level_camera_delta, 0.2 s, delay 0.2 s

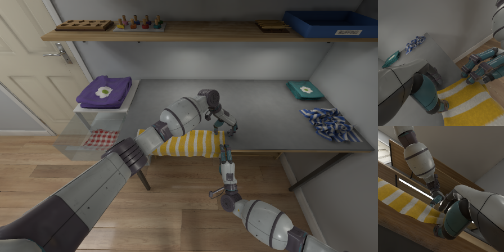R 181 705 436, -4 7 100, 0 -100 7, 47, tips 21 24 153, 29 91 155, 6 92 154. L 197 672 538, -4 100 -2, -100 -4 7, 52, tips 22 -22 154, 30 -94 155, 6 -94 155. Base. Head 0 49. Camera 1493, 0 75 66, 100 0 0

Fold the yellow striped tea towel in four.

R500493492500500500501t500500500i500501500m500500500 L500501500500500500501t499500499m500500500 B500500500 E500500
